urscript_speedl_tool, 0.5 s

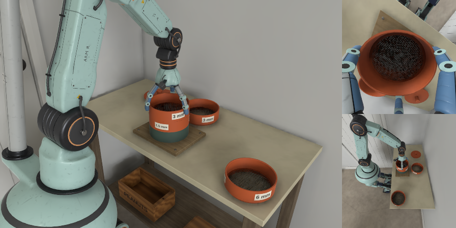R -11 522 982, 0 100 -1, -74 0 67, 142, tips 0 -87 143, 69 39 146, -69 39 146. Base. Camera 655, 0 50 87, 100 0 0

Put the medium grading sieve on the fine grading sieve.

speedl(in_tool([-0.001, 0.000, 0.002, 0.00, 0.00, 0.00]), a=5)
rq_move(0)
set_thumb([0.000, -0.072, -0.023])
set_index([0.112, 0.064, -0.021])
set_middle([-0.112, 0.065, -0.021])
set_base([0.000, 0.000, 0.000])
